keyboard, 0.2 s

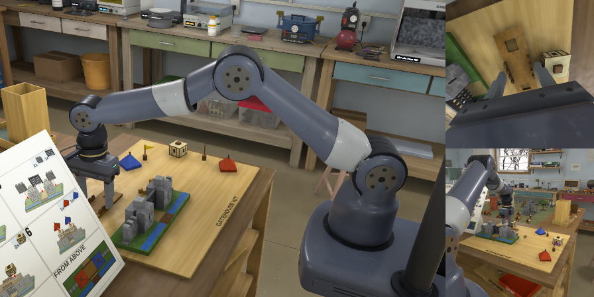R -266 584 848, 0 100 0, -94 0 33, 62. Base. Camera 622, 3 45 89, 100 -7 0

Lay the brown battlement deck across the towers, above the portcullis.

> f5
